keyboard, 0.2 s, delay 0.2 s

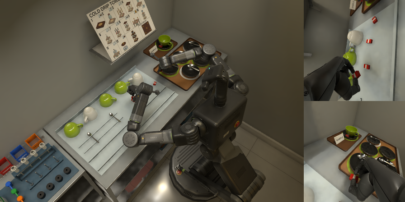R 65 1198 1140, -32 95 7, 49 10 87, 5, tips 18 32 107, 18 60 108, 7 43 69, -10 41 61, -22 40 55. L -129 1195 877, -43 89 -16, 22 -7 -97, 6, tips 18 -32 106, 18 -60 108, 7 -44 69, -10 -41 61, -21 -40 55. Base. Camera 1284, 0 81 58, 100 0 0

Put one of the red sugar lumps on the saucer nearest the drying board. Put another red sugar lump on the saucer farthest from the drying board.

R> d33 w36 k2 j1 x4 L> d29 r1 w39 k2 e6 x4
